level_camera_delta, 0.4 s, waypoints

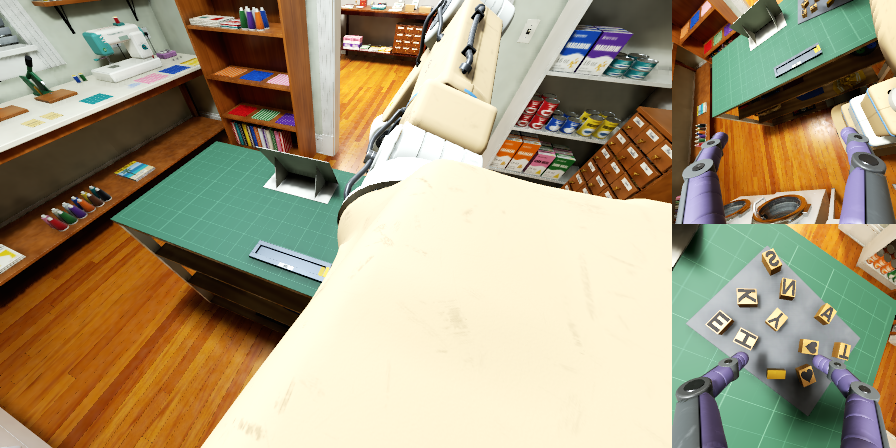R 161 533 525, 19 92 34, 98 -21 3, 74, tips 0 -49 146, 0 41 147. L -274 253 -27, -4 77 64, 76 43 -48, 126, tips 0 75 146, 0 -74 147. Base. Head -70 50. Camera 1504, 0 77 64, 100 0 0

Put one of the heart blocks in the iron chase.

R532524481507566514477t500514500i500489500 L500500500500500500500 B500500500
